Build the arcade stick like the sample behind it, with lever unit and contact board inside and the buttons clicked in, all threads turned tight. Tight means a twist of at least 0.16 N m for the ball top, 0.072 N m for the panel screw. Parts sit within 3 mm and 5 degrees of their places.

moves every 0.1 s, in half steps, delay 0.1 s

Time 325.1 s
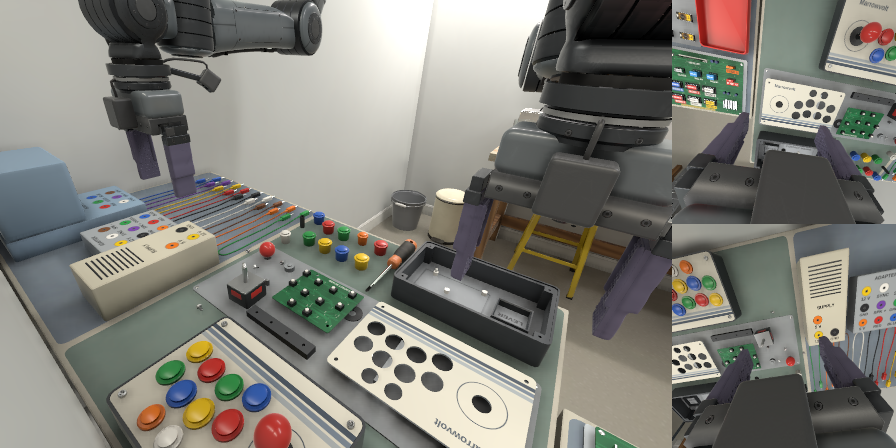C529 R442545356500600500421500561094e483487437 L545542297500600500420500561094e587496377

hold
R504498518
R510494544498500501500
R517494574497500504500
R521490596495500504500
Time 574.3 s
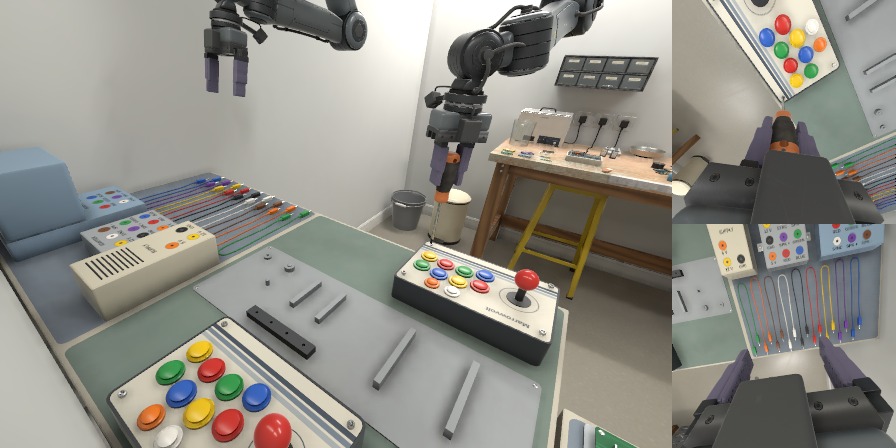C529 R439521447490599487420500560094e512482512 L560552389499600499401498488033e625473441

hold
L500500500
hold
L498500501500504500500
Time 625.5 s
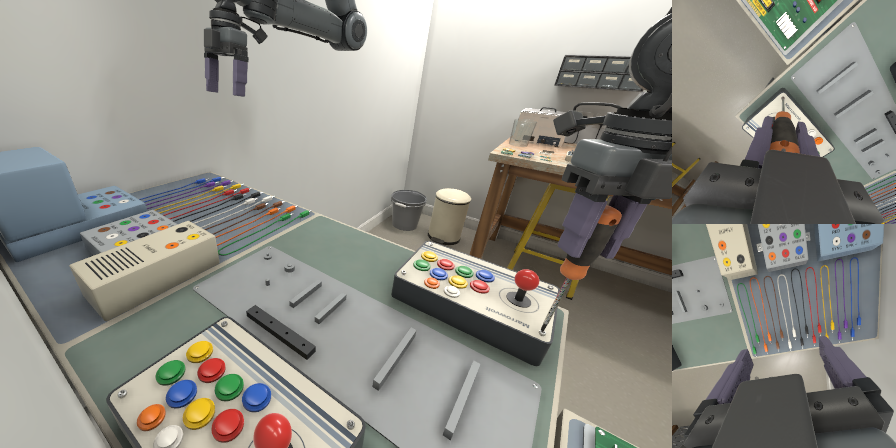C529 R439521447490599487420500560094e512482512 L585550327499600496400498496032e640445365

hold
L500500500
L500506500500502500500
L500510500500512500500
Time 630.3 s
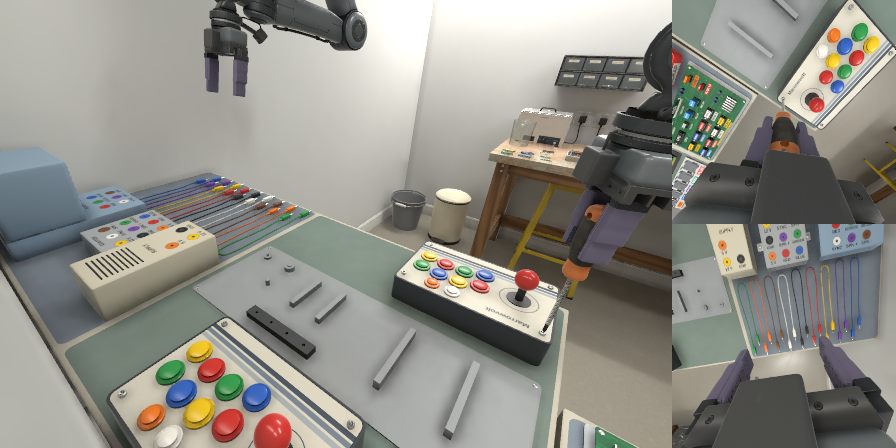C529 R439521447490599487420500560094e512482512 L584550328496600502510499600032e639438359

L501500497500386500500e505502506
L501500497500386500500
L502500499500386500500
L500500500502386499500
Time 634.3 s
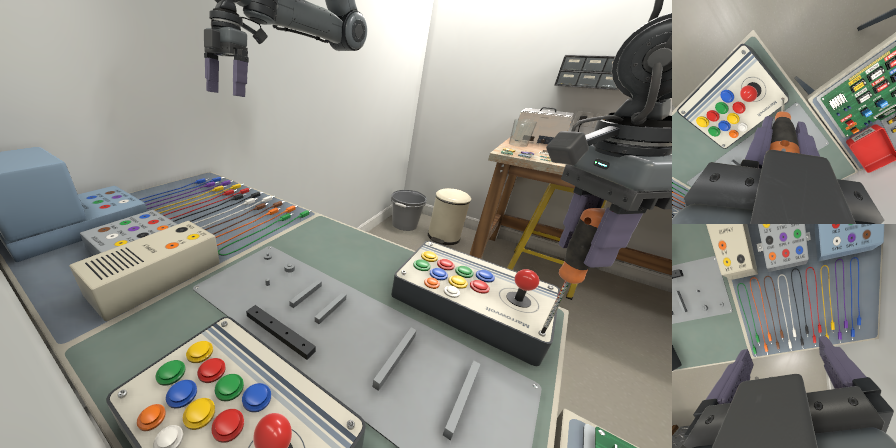C529 R439521447490599487420500560094e512482512 L585552328505600498501498400032e634435353

L499490498500456500500
L501496502500408500500
L502500504500390500500
L501500502500386500500
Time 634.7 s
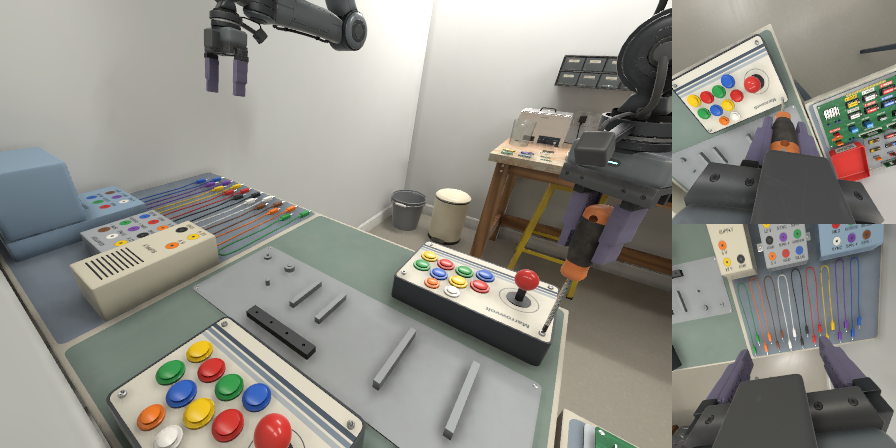C529 R439521447490599487420500560094e512482512 L585550328505600501542498409032e634435353

L500500500500386500500
L498500501500386500500
L498500501500386500500
L498500501499386498500
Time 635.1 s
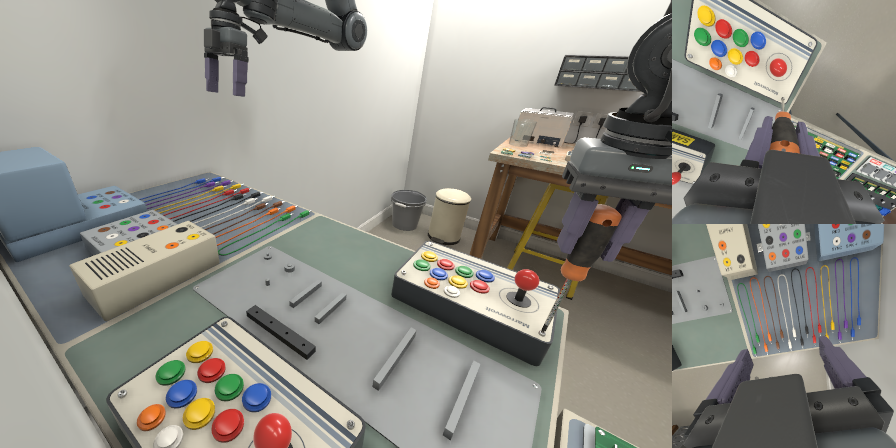C529 R439521447490599487420500560094e512482512 L585550328503600504596499474032e635437354

L498500501499386498500
L497498499500386500500
L499498498500386500500e507496506
L499500498500386500500
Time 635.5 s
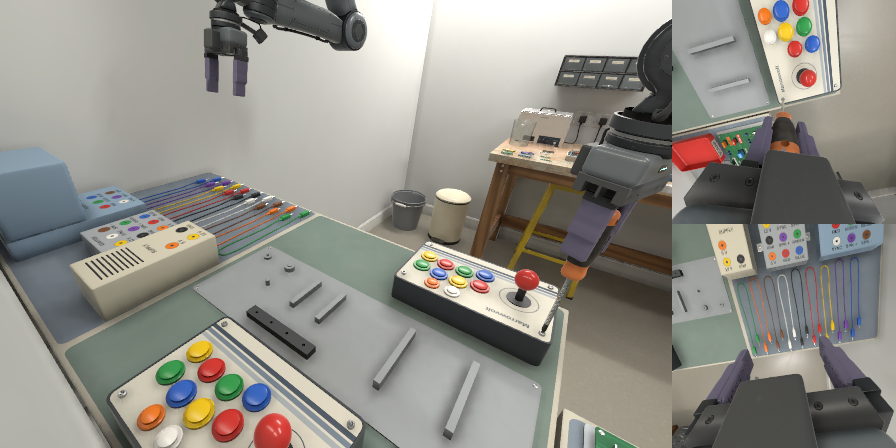C529 R439521447490599487420500560094e512482512 L584550328499600505582498556032e636438356

L499500498500386500500
L500500500500386500500
L499500498500386500500
L499500498500386500500
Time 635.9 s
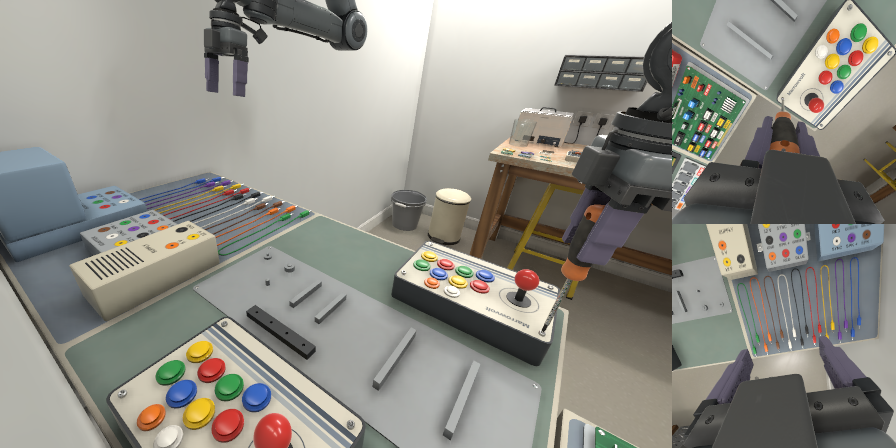C529 R439521447490599487420500560094e512482512 L584550328495600502510498599032e638437358

L501500497500384500500
L501500497500384500500
L502500499500386500500
L500500500500386500500
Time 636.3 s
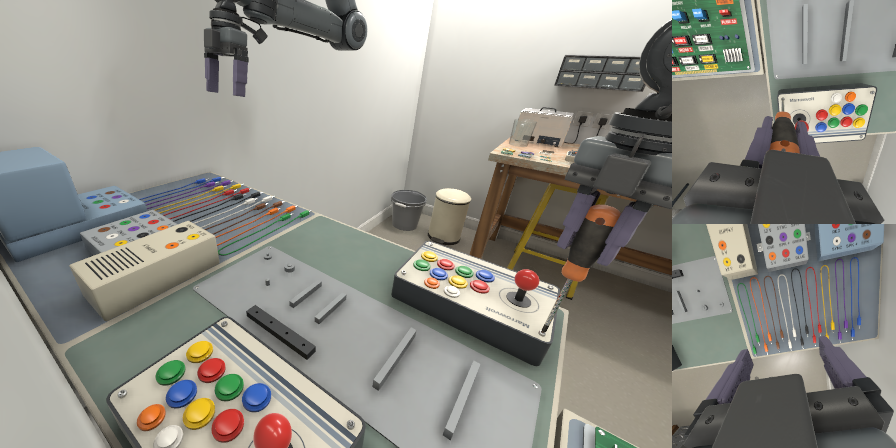C529 R439521447490599487420500560094e512482512 L584550327495600498430498571032e640438360

L500498500500386500500
L500498500500394500500e498512505
L502500499500434500500
L501500497500476500500
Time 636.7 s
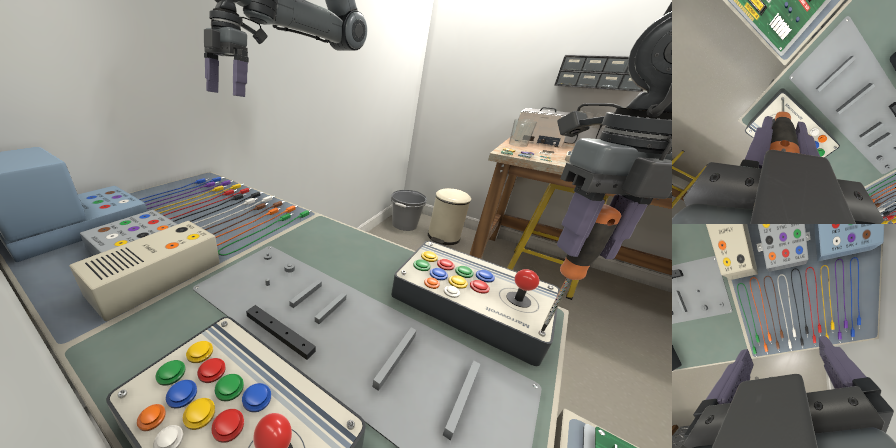C529 R439521447490599487420500560094e512482512 L584550327498600495400498500032e640441362

L500500500
hold
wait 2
L500506500500502500500
L500512500500512500500
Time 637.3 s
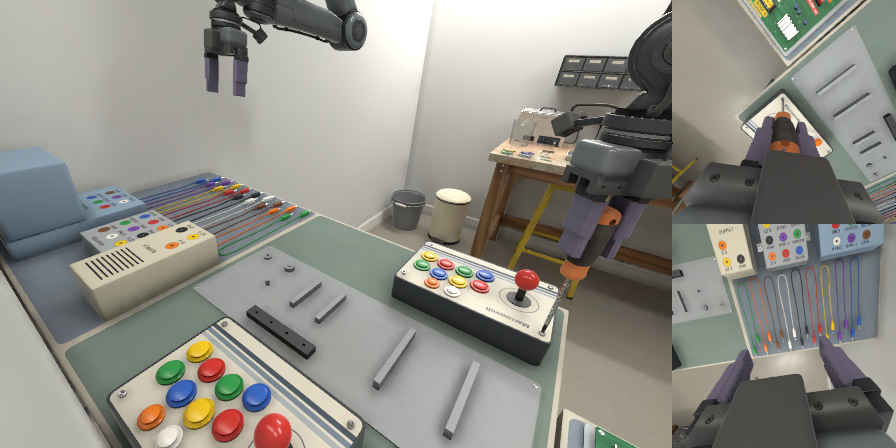C529 R439521447490599487420500560094e512482512 L584550327499600495400498496032e640441362

L498508501500548500500
L498504501501588502500
L499504503501610502500
L499504503500614500500
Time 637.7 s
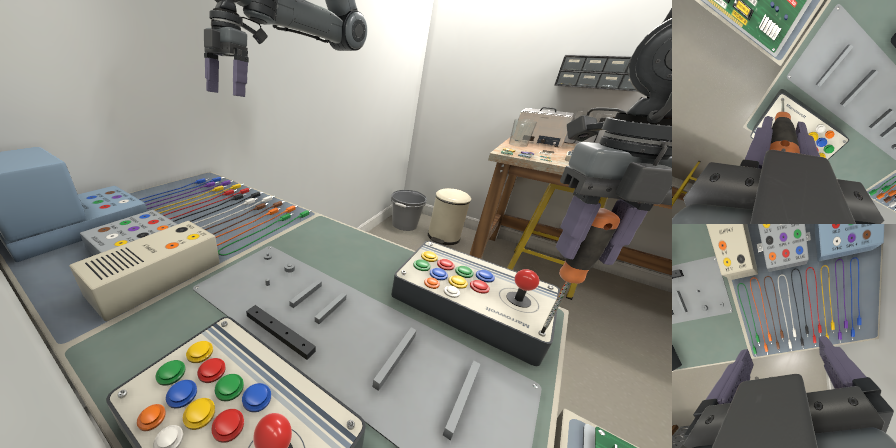C529 R439521447490599487420500560094e512482512 L584552327497600497405498531032e640441362

L499504503500616500500
L500504504500616500500
L500504504498614501500
L500504504500616500500
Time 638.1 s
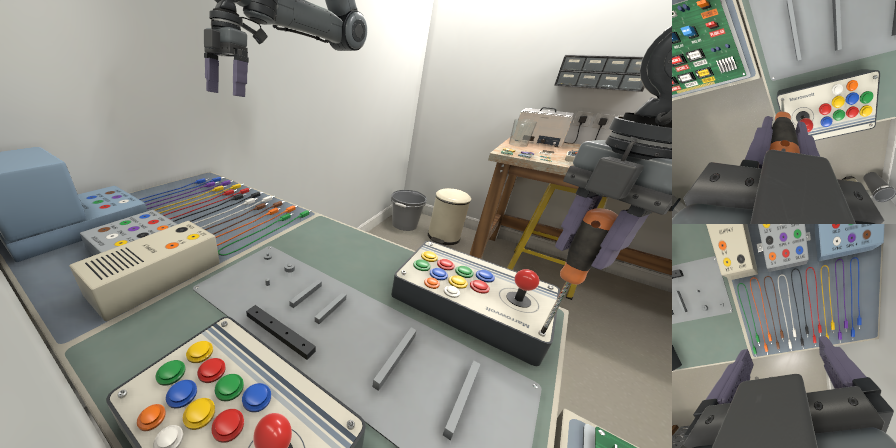C529 R439521447490599487420500560094e512482512 L584552327495600500462498592032e639439359

L501504502500616500500
L502504504500616500500
L504504503498616501500
L503504501498616501500
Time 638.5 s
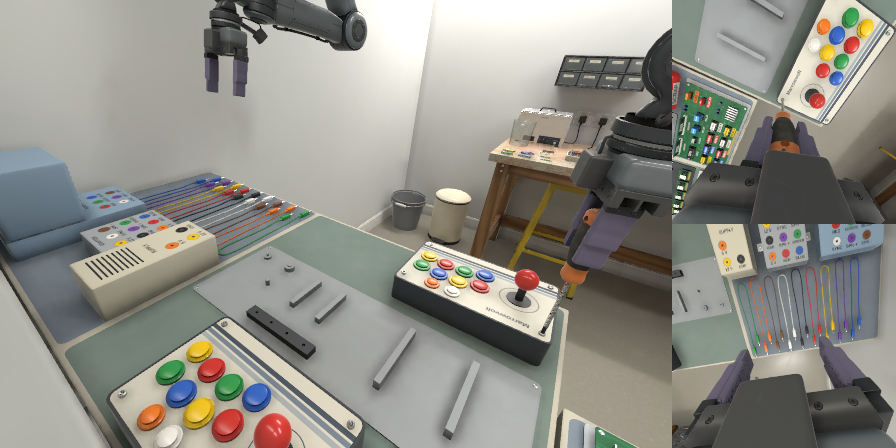C529 R439521447490599487420500560094e512482512 L584552328497600504546498589032e637438357

L503504501500614500500
L503504501500616500500
L503504501498616501500
L503504501498616501500
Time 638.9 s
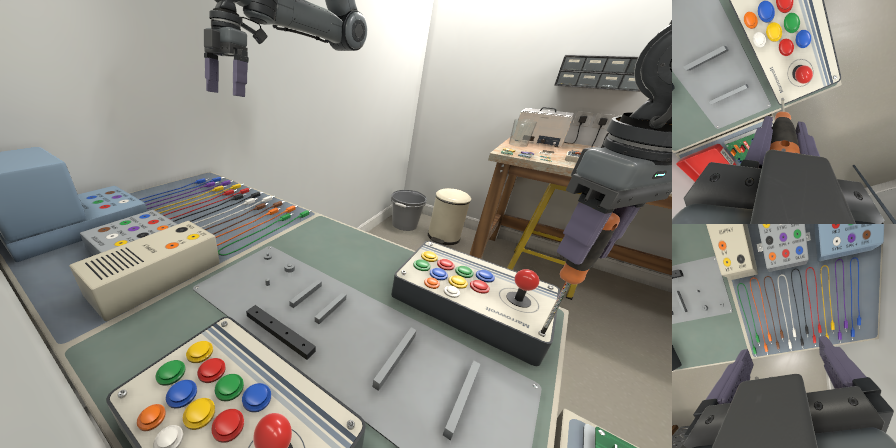C529 R439521447490599487420500560094e512482512 L584552328501600506598498522032e635438355

L502504499498616501500
L501504497500616500500
L501504497500614500500
L502504499498616501500
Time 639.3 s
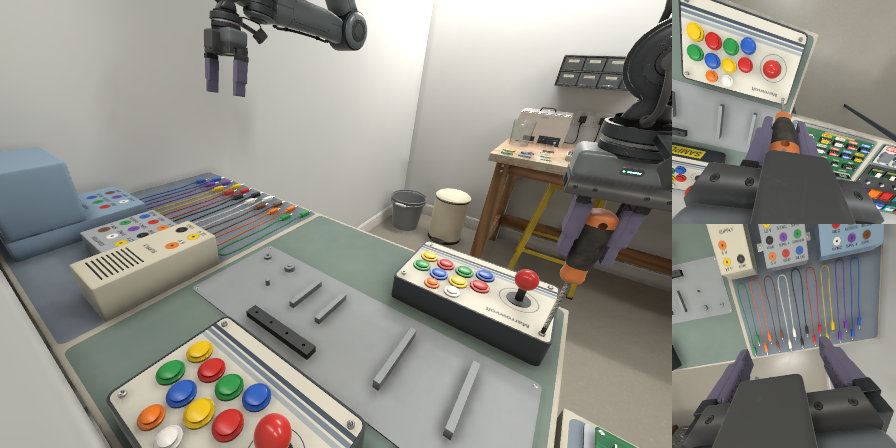C529 R439521447490599487420500560094e512482512 L585552328505600503580498439032e634437353

L502504499498616501500
L501502497498608501500
L499498498500568500500
L499492498500516500500
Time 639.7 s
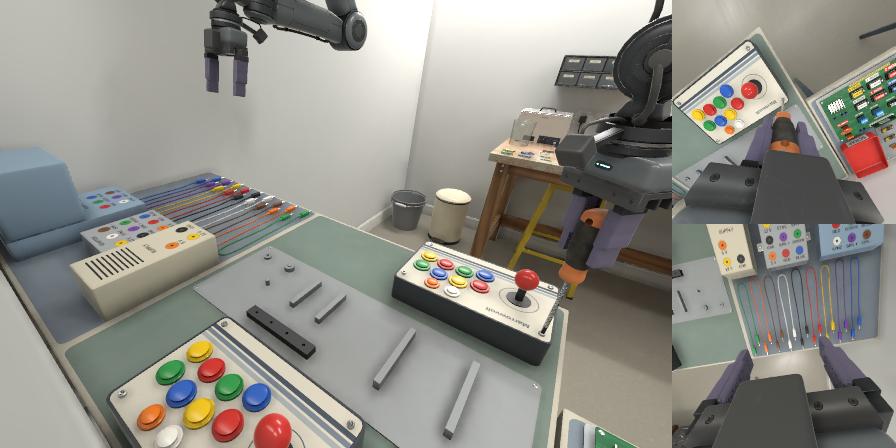C529 R439521447490599487420500560094e512482512 L585552328505600499507498400032e634435352

L500492500498456501500
L501496502500408500500
L501498502500390500500
L500498500500388500500
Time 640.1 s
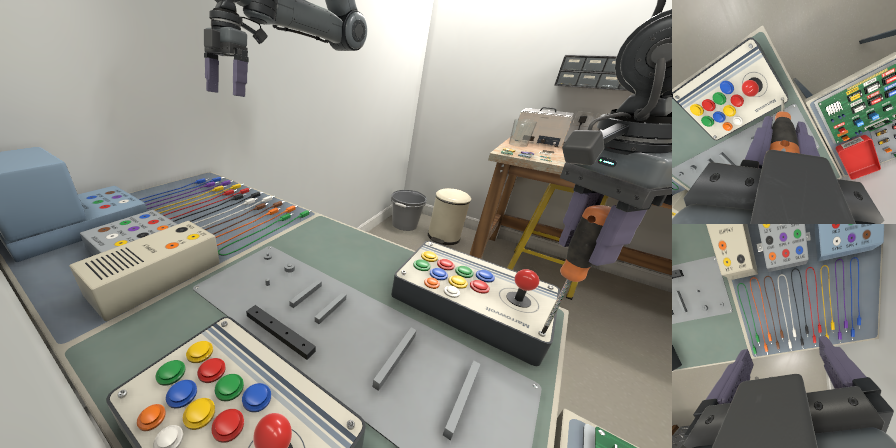C529 R439521447490599487420500560094e512482512 L585551328505600500532498405032e634435353

L501500502500386500500
L499500503500386500500
L498500501500386500500
L497500499500386500500
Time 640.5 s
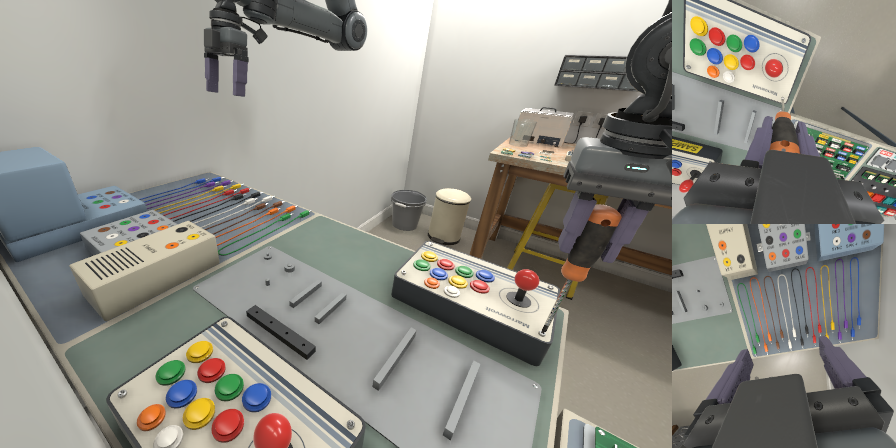C529 R439521447490599487420500560094e512482512 L585551328503600504593498463032e635436354

L498500501500386500500
L498500501501384497500
L499500498502386499500e506496504
L499500498500386500500
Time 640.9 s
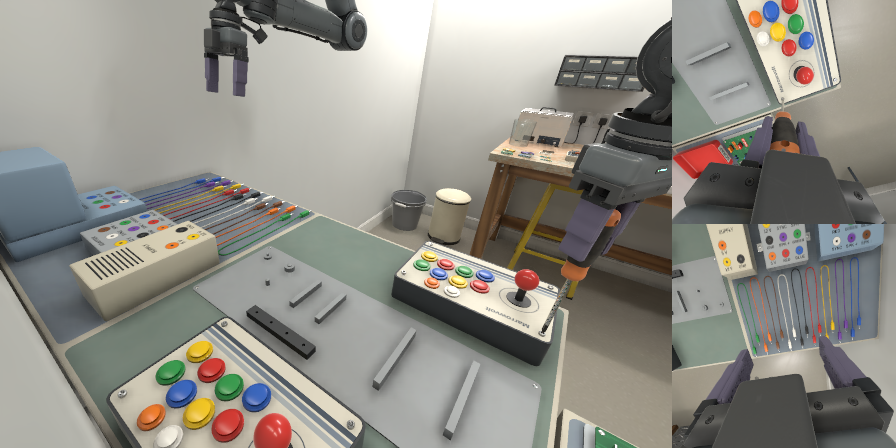C529 R439521447490599487420500560094e512482512 L584551328500600505588498548032e636437355

L499498498499386498500
L498500501500386500500
L497500499500386500500
L501500497500386500500
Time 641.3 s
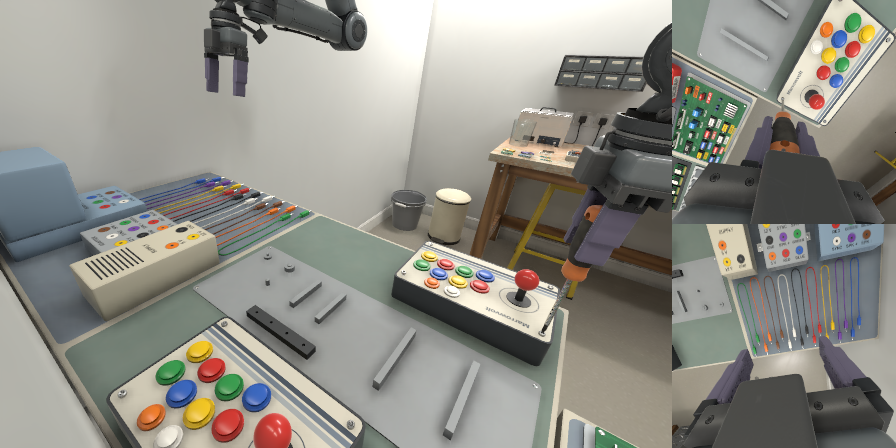C529 R439521447490599487420500560094e512482512 L584551328496600503521498598032e638437357

L499500498500386500500
L502500499500386500500
L501498497500386500500
L501498497500386500500
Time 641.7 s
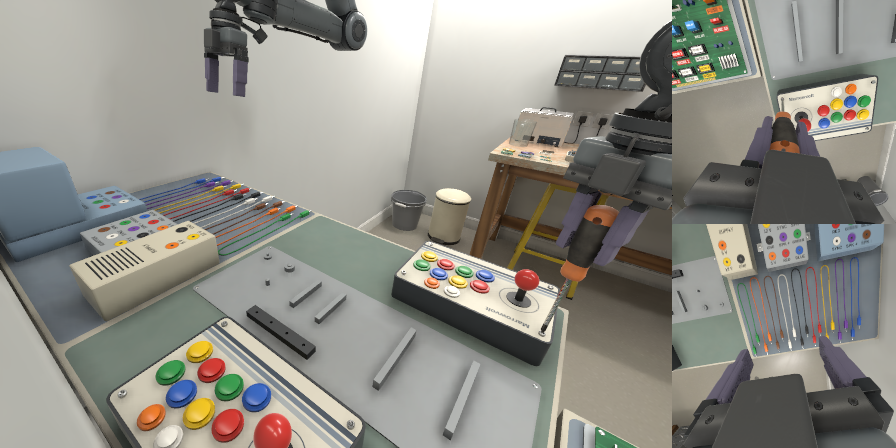C529 R439521447490599487420500560094e512482512 L584551328495600499439498579032e640437359

L500500500500386500500
L503500501500392500500
L502500499500432500500
hold
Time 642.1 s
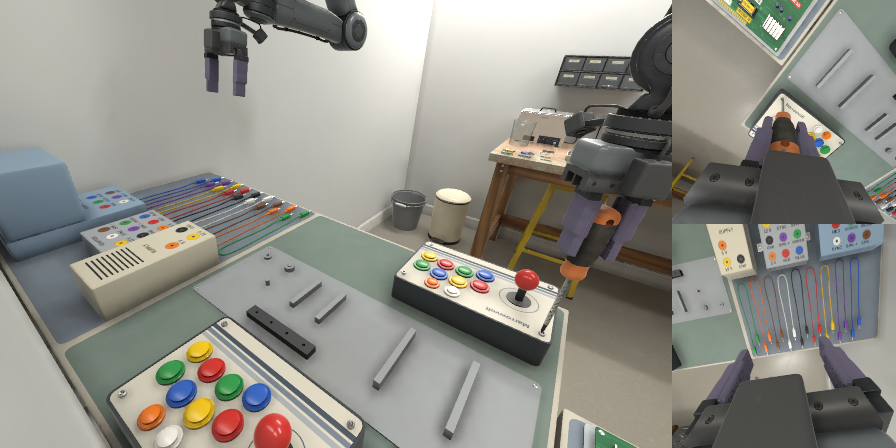C529 R439521447490599487420500560094e512482512 L584551328498600496400498506032e640440361

hold
L500500500500500500500
hold
L500506500500502500500
L500510500500510500500
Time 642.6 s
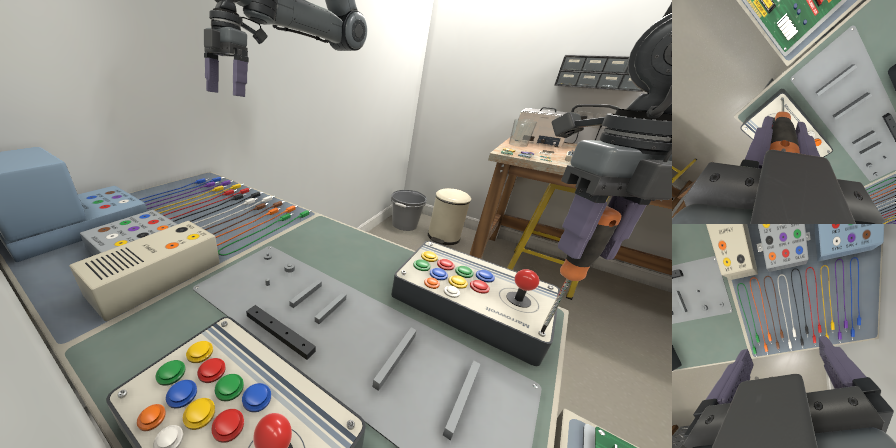C529 R439521447490599487420500560094e512482512 L584551327498600495400498496032e640440362

L500508500500548500500
L498504501500590500500
L498504501500610500500
L497504504498608501500
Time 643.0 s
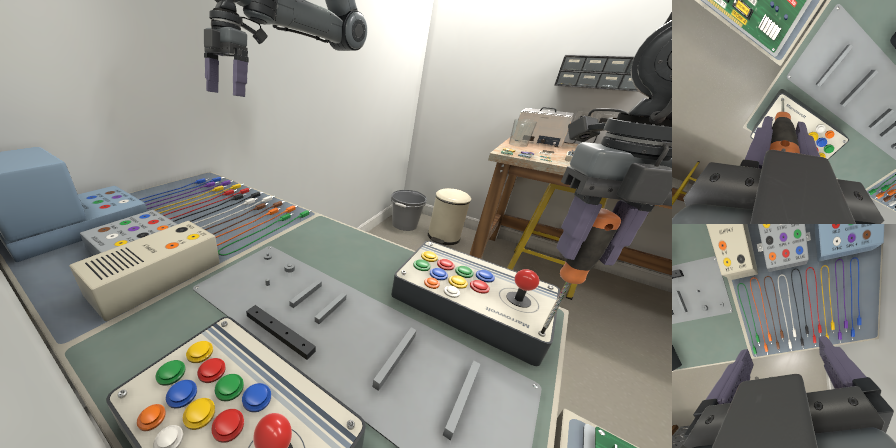C529 R439521447490599487420500560094e512482512 L585552327497600497405498531032e640440361

L499504503498582501500
L499504503500556500500
L498504501500542500500
L499504503500538500500
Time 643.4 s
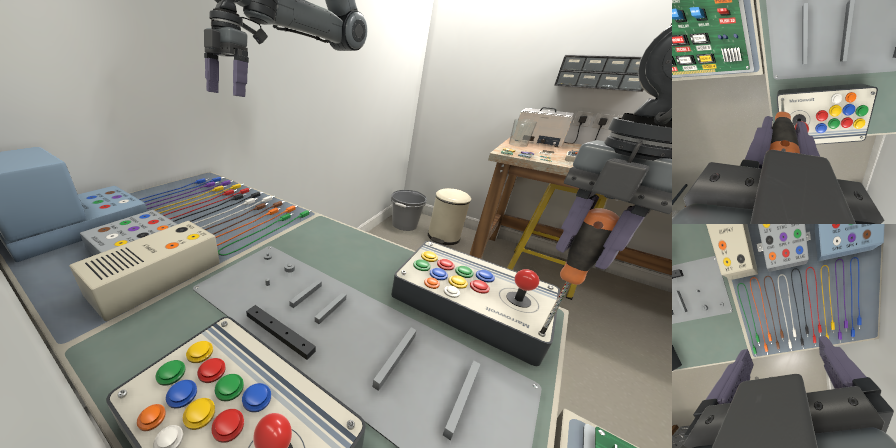C529 R439521447490599487420500560094e512482512 L584552327495600499441498581032e639438359

L501504502500538500500
L501504502500544500500
L501504502498572501500
L499504503498600501500
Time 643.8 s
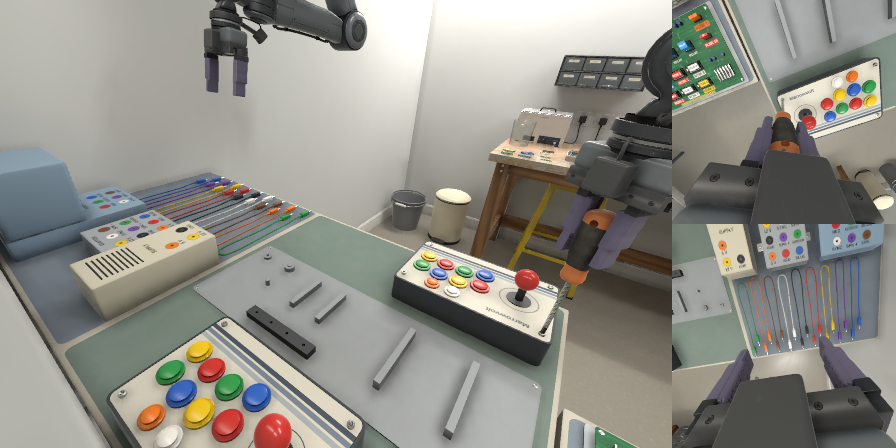C529 R439521447490599487420500560094e512482512 L584552328495600501468497595032e639438358

L499504503500612500500
L501504502500616500500
L502504504498616501500
L502504504498616501500
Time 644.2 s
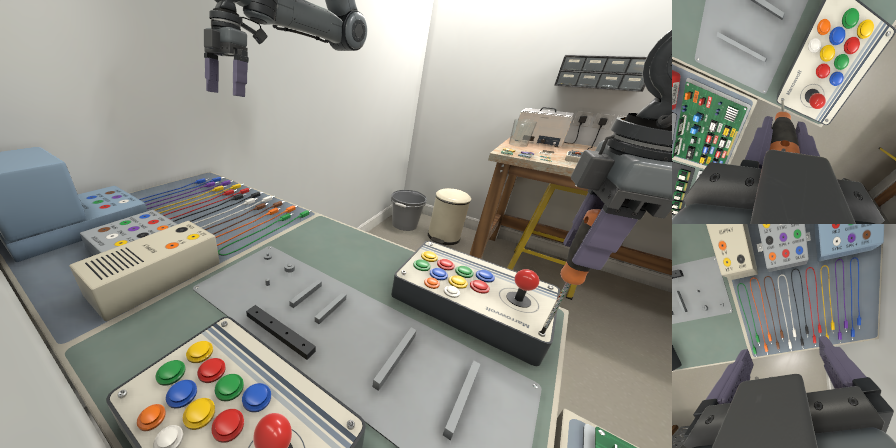C529 R439521447490599487420500560094e512482512 L584552328496600505546497589032e637438356

L501504502498618501500
L503504501500612500500
L500500500500470500500
hold
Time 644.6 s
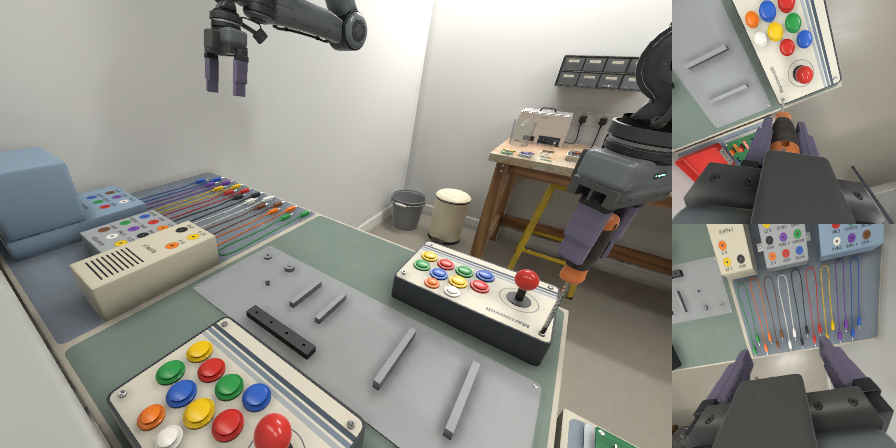C529 R439521447490599487420500560094e512482512 L584552328500600506597498525032e635438354

hold
hold
hold
L500502500500516500500
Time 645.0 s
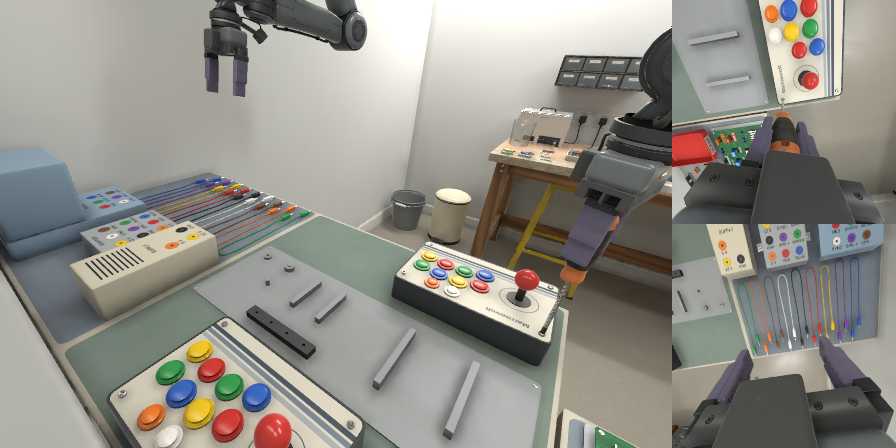C529 R439521447490599487420500560094e512482512 L584552328499600505584498554032e636438355

L500504500500534500500
L500504500499540498500
L500504500499538498500
L501504502498526501500
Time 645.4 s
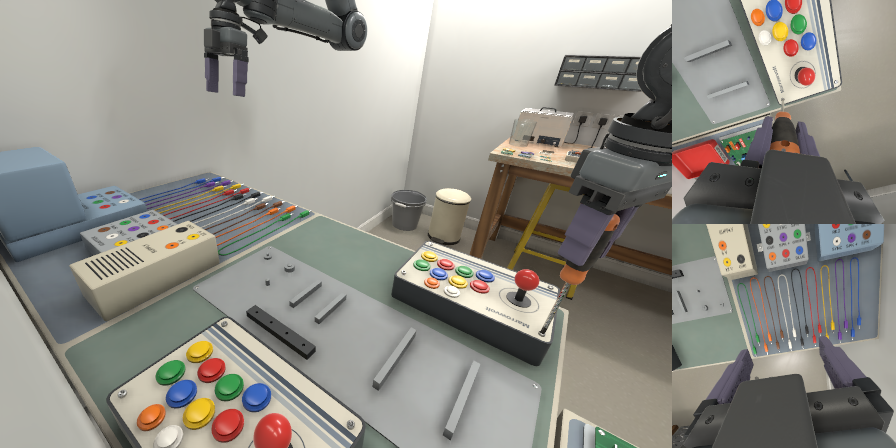C529 R439521447490599487420500560094e512482512 L584552328500600506593498538032e635438355

hold
L500504500500506500500
hold
hold
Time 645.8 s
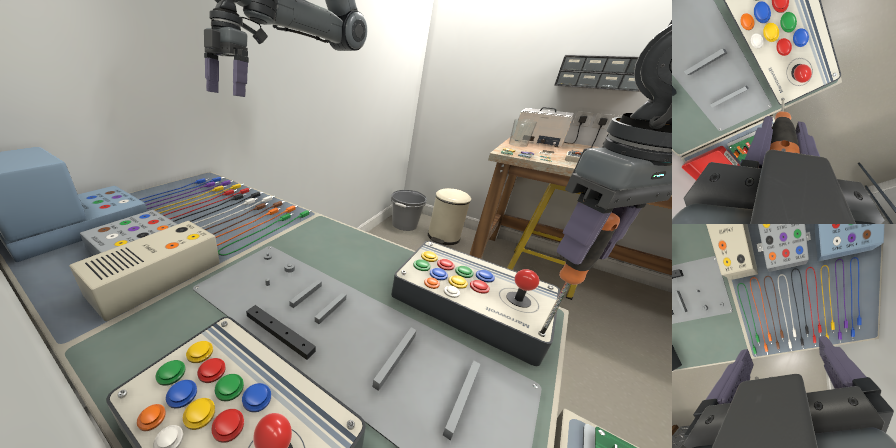C529 R439521447490599487420500560094e512482512 L584552328500600506596498528032e635438355

L501502502498492501500
L501500502498482501500
L500494500500486500500
L496486502500492500500
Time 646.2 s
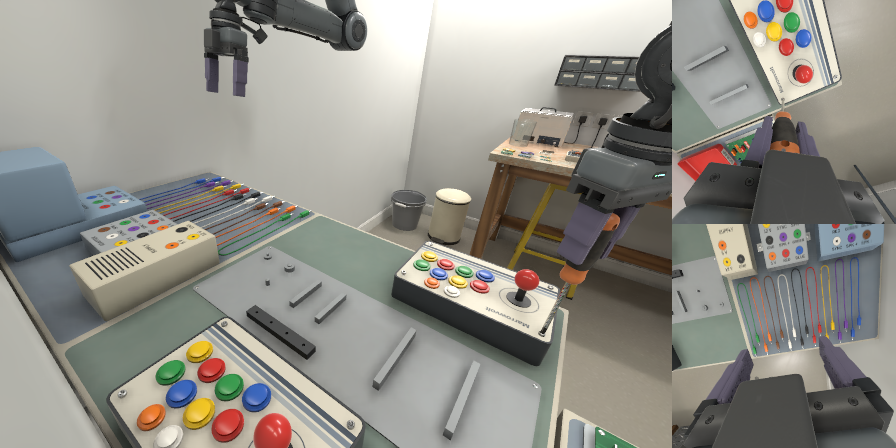C529 R439521447490599487420500560094e512482512 L584552328500600505594498534032e635437355

L488476508500484500500
L477472517499466498500
L454482533500436500500
L435494546500410500500
